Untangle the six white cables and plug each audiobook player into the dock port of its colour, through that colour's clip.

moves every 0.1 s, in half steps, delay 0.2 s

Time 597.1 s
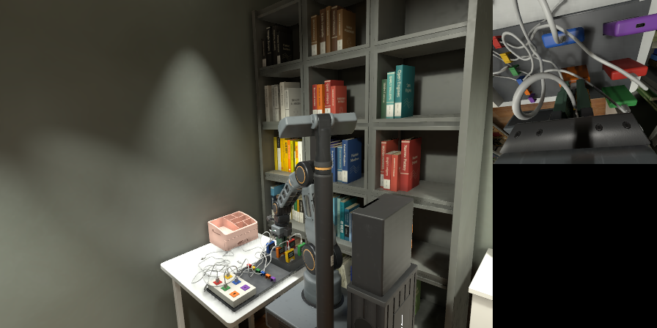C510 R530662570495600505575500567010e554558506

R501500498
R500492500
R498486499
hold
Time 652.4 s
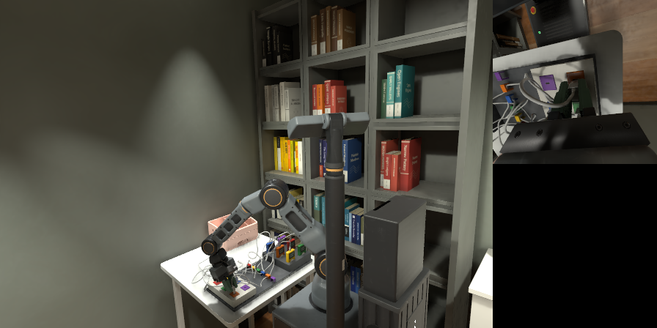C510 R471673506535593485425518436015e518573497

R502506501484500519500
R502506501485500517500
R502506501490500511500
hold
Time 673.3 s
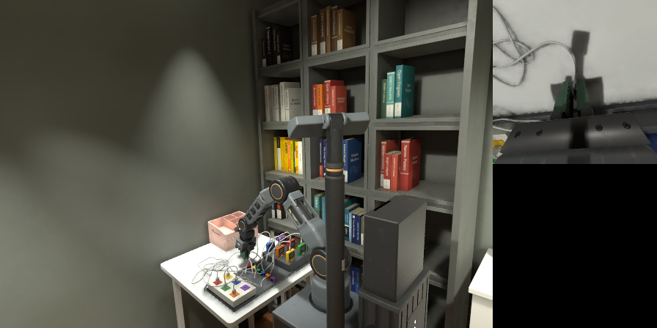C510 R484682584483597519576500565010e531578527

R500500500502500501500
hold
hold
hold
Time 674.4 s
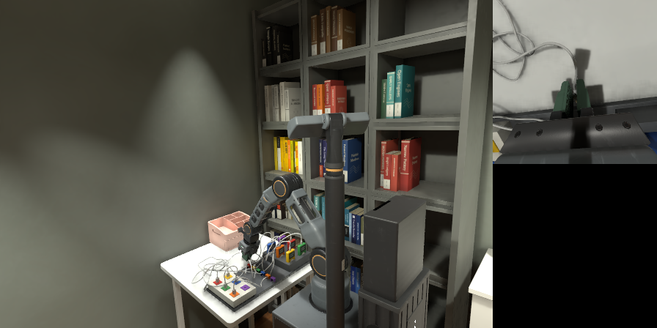C510 R486682582478594526576500565010e534574523

R504506495
R510512489
R513514486
R512512488
R509508491
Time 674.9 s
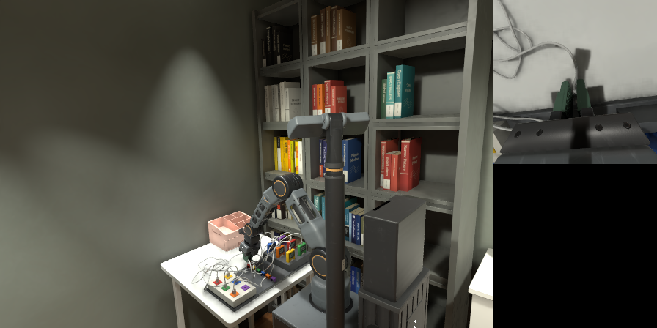C510 R487684580478594526576500565011e534574523

R506504492
R506498492
R509492491498500499500
R510492487494500495500
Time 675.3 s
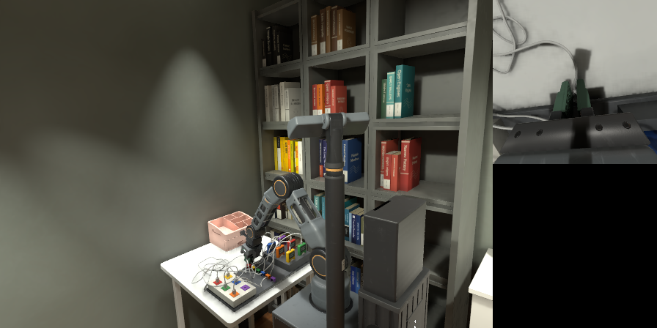C510 R489685579477594527576500565011e535573522

R513494486487500490500
R511496485483500485500
R513498486479500484500
R511502485478500481500
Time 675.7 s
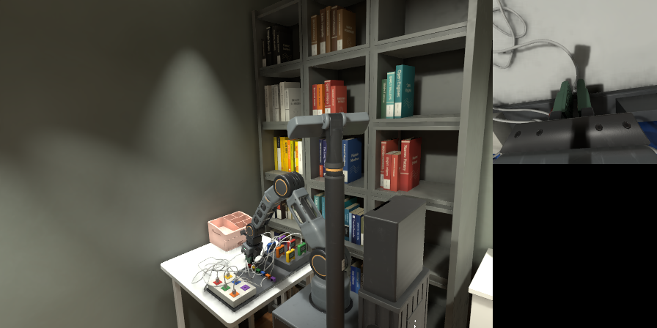C510 R490683577482596522576500565011e535572522

R510504489478500481500
R509506491480500482500
R508504493481500484500
R505504494487500490500
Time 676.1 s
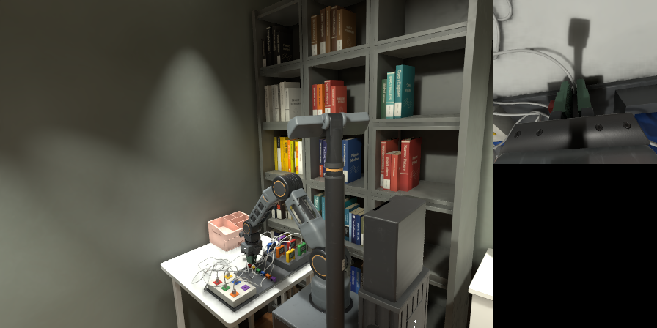C510 R492684574494600507576500565011e534574523

R504504495
hold
hold
hold
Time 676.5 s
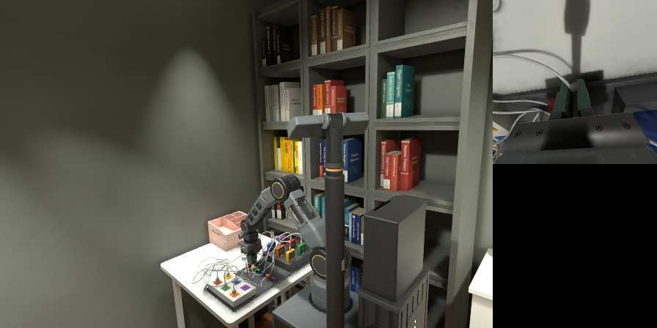C510 R493684574500600500576500565011e532576525

R501502498500500500490
R499502502
R487498514
R476492528
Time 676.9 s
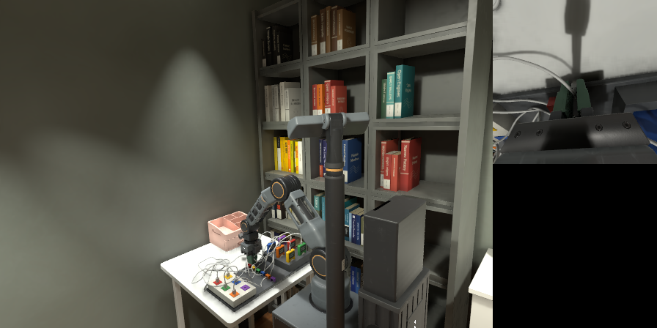C510 R493684573500600500576500565011e532576525

R480492524
hold
R499500502
hold
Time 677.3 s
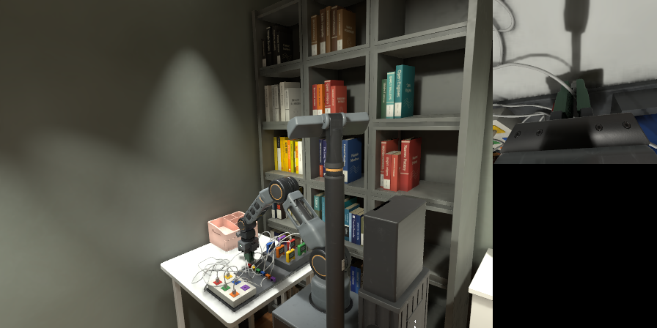C510 R490683577500600500576500565010e531578527

R500502500500500500509
R500506500
R500512500
R500514500
R500514500
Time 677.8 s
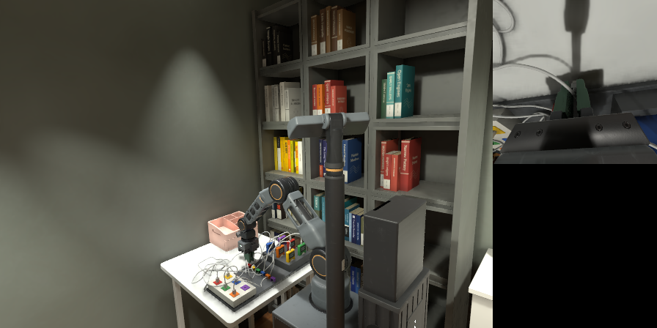C510 R490683577500600500576500565010e531578527

R501514498
hold
R501506498
hold
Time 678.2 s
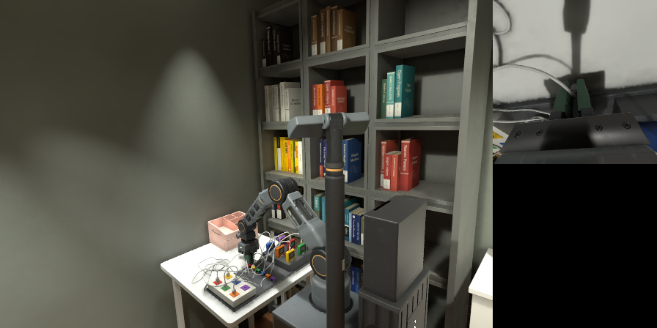C510 R490685578500600500576500565011e530579528

hold
R500502500500500500490
R500498500
R500482500
R500462500
R500450500
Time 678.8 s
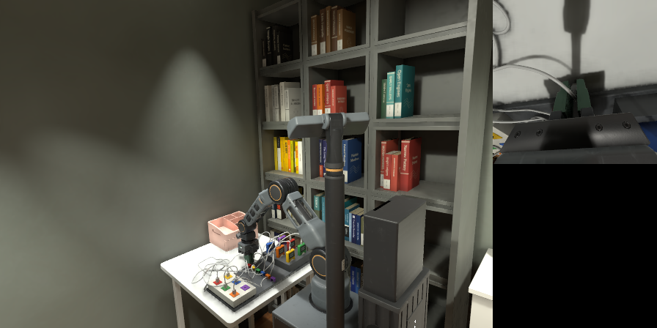C510 R490685577500600500576500565011e530579528

R500454500
R500472500
R500490500
hold
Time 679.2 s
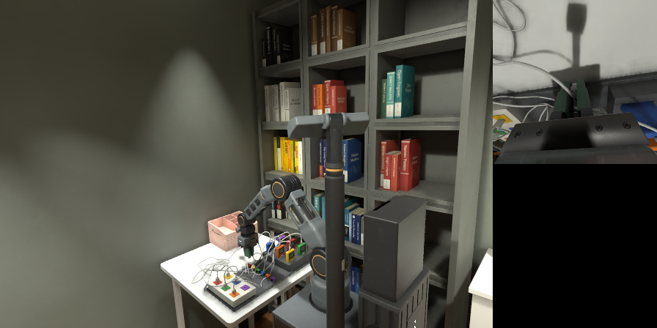C510 R490676577500600501576500565010e533576525

R500500500
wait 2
R491462515
R481424531
R476404542
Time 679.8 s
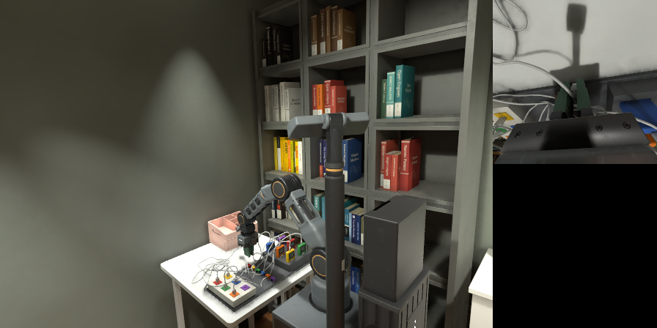C510 R490675578500600500576500565010e533575524

R481408542502500501500
R495412544
R514412546503500503500
R530418549503500503500
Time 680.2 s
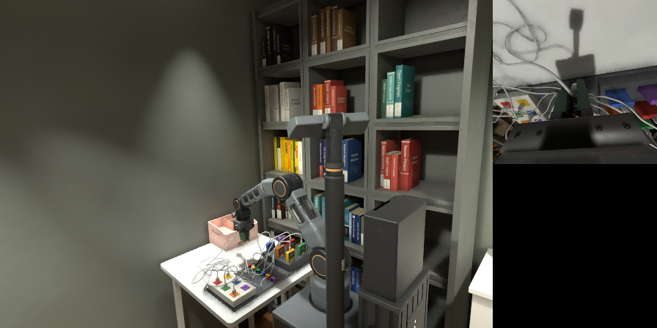C510 R485656586499600501576500565010e534574524

R541422550504500502500
R546426552504500502500
R550430550
R559446543504500502500
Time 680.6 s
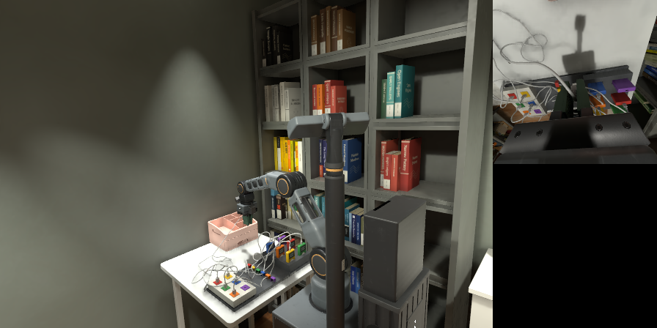C510 R492639596497600503576500565010e538573525

R571468533504500502500
R585494522
R593514512501500503500
R593532499503500503500
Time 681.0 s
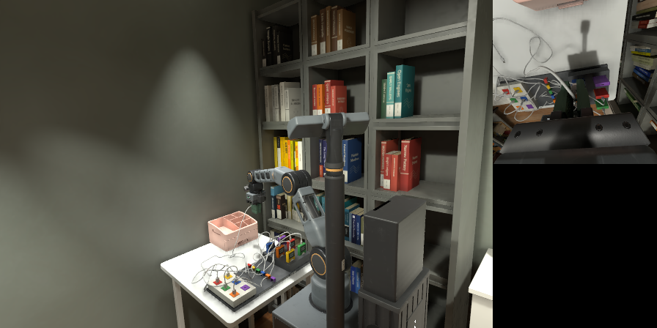C510 R505629604496600505576500565010e544572526

R585544489504500502500
R570556477504500502500
R555562472
R543560474
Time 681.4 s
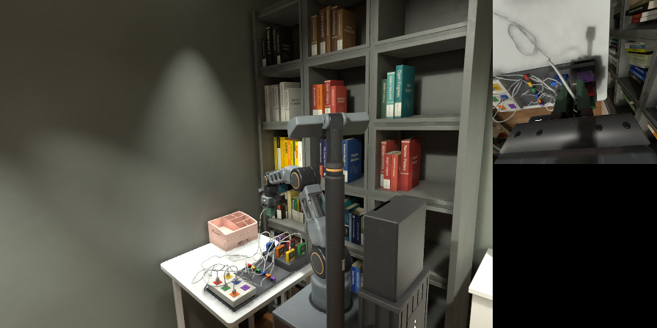C510 R523636604494600507576500565010e552568523

R531552481
R522546486
R518538489
R513526491
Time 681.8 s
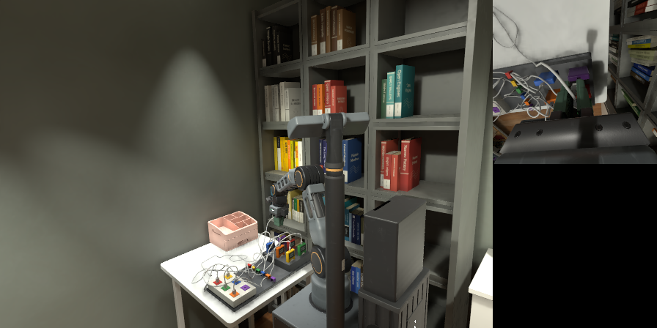C510 R532648599493599508576500566010e555566520

R507516494
hold
hold
hold
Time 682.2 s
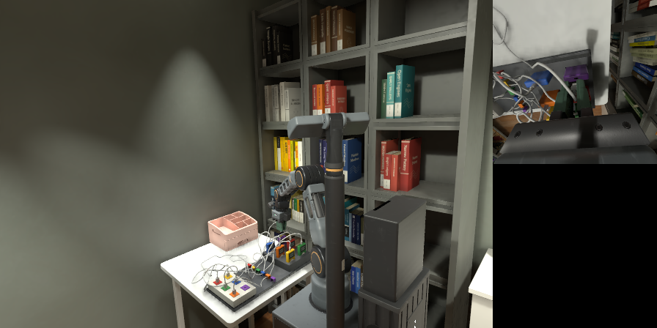C510 R534653598493599508576500565010e556566520

R503506499508500493500
R503514497513500486500
R503518495517502483500
R504518495515502483500
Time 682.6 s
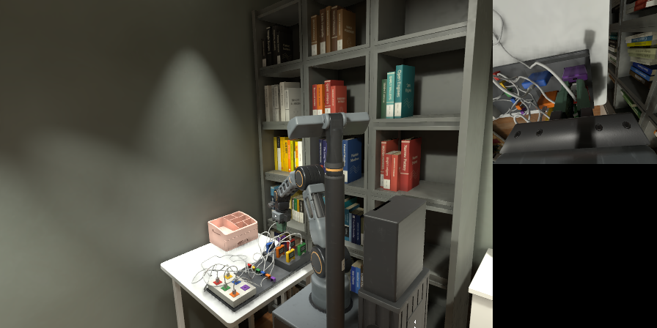C510 R535654598497599511576495565010e556565520

R503516497510500489500
R501512498504500495500
R500508500
hold
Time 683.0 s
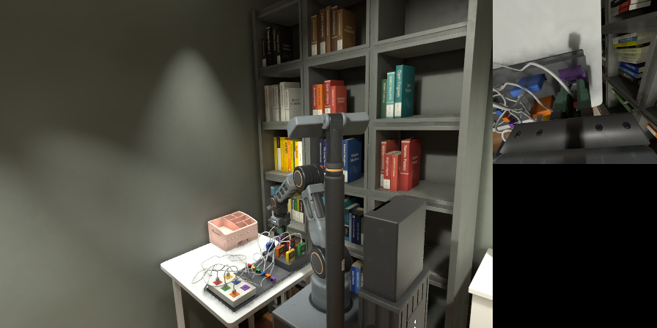C510 R535658597506598519575483564010e554565518

hold
hold
R500506500
R500510500
hold
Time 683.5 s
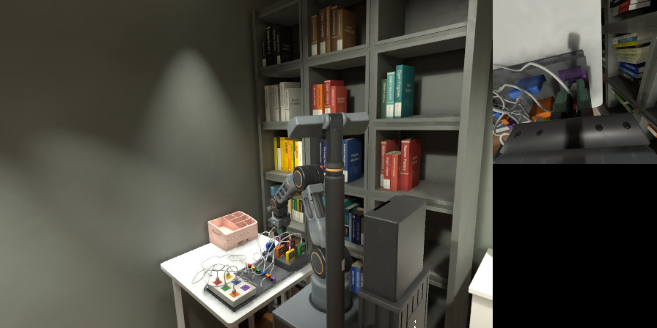C510 R535659597506598520575482564010e554565518

hold
R500502500
hold
R500504500
hold
R500506500
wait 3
R501504498
hold
R504504495
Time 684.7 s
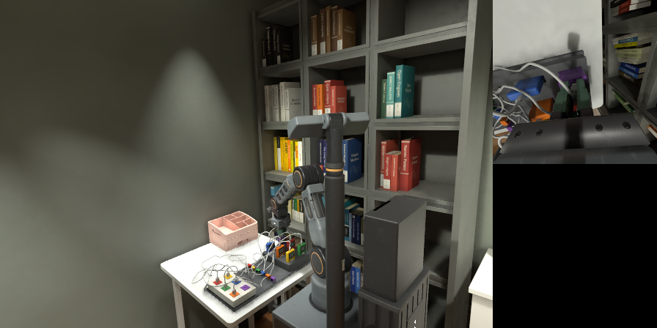C510 R535660597506598520575482564010e554565519

R505504494
R505504494
R504504495
R505504494
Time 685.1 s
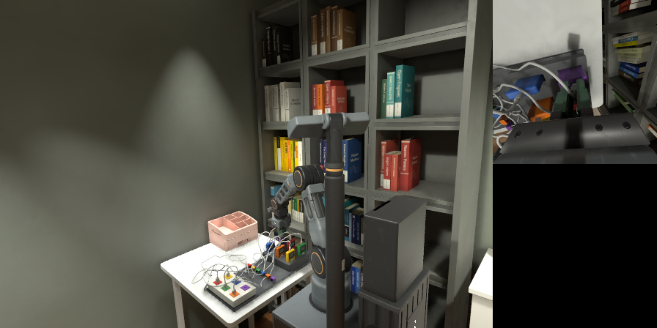C510 R536660596506598520575482564010e554565518

hold
hold
hold
R496504498
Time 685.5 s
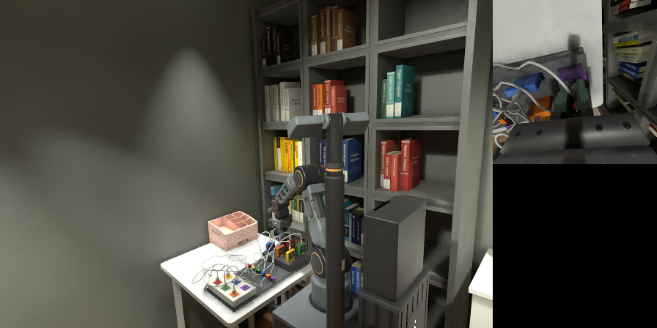C510 R536660595506598520575482564010e555564518

R492504498
R488504501498500499500
R488504501497500501500
R493506501492500507500
R498506499486500516500
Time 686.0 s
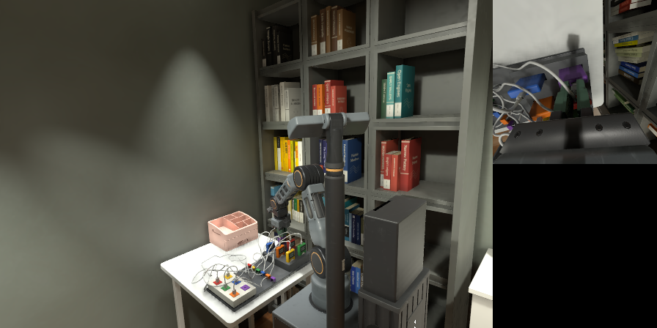C510 R535660596507598520575482564010e554565518

R502506501484500519500
R502506501485500517500
R502506501489500510500
R504506502
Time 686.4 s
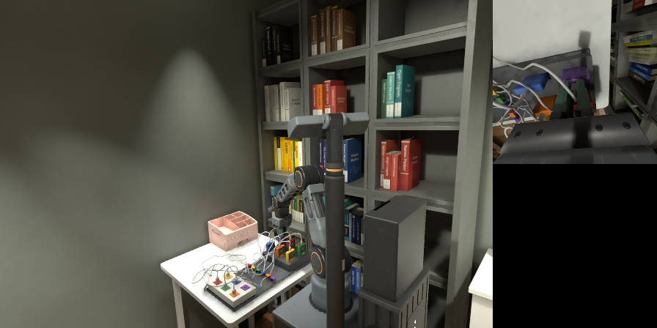C510 R535660596497599512576495565010e555566520

R504508502497500501500
hold
R502508501
hold
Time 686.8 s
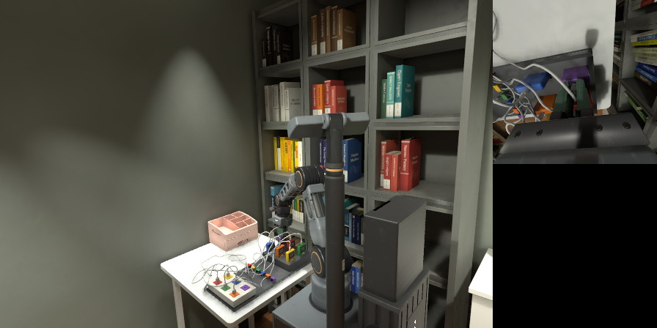C510 R535660596493599508576500565010e556566522

hold
R502502501
R500496500501500498500
R501494498506500492500
R502496496513500486500
R503498497515500483500
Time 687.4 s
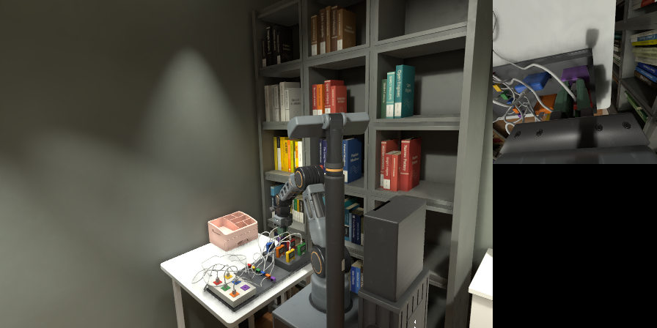C510 R535660596494599508576500565010e556566522

R505500498515500483500
R503502499510500489500
R500506500
R498506504
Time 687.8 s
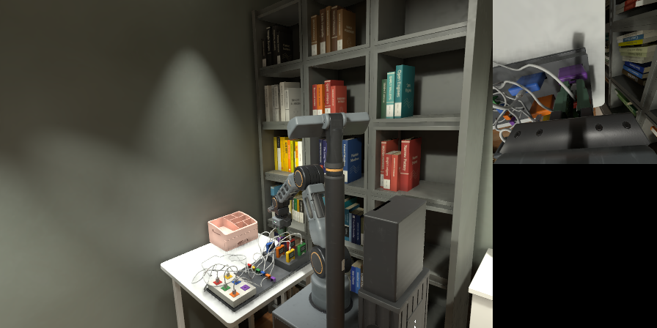C510 R536659596504598518575485564010e555565518

R497504505
R496504505
R495504506
R495504506
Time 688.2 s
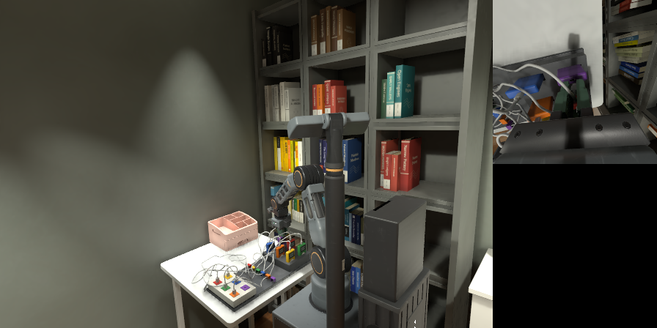C510 R536660596506598519575483564010e554565519

R495504506
R496504505
R496504505
hold
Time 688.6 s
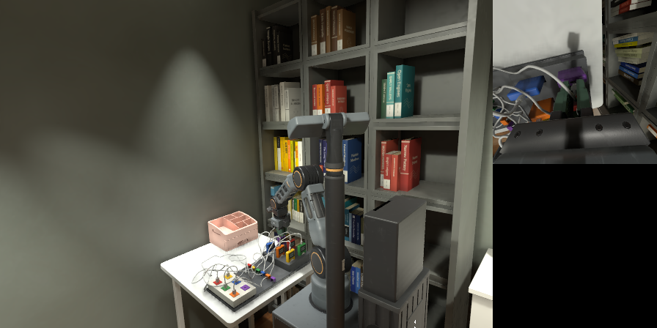C510 R535660597506598519575483564010e554565519

hold
hold
R499504497
R497504492
R497504488
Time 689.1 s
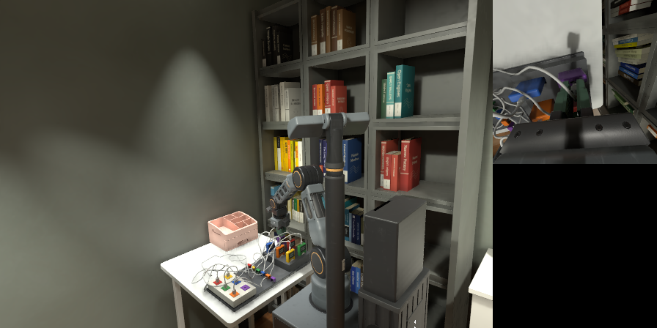C510 R534660598506598519575482564010e553566520

R499504488
R501502494492500507500
R501502498486500516500
R501504503484500519500
